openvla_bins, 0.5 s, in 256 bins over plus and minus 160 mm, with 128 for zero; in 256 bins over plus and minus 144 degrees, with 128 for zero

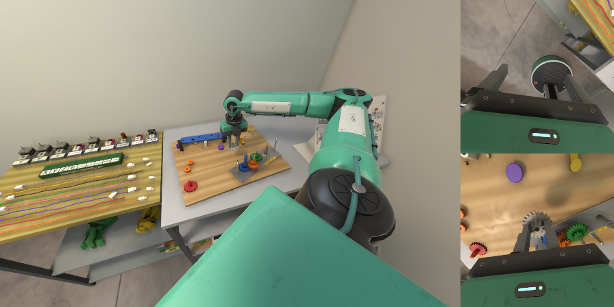R 14 -46 726, -1 72 70, 94 -24 26, 27. L -553 200 247, 0 72 69, 70 -50 51, 110. Base. Head -46 44. Camera 583, 0 -72 -70

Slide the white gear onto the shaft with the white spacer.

211 116 102 128 125 125 40 128 128 128 128 128 128 255 128 128 128 128 128
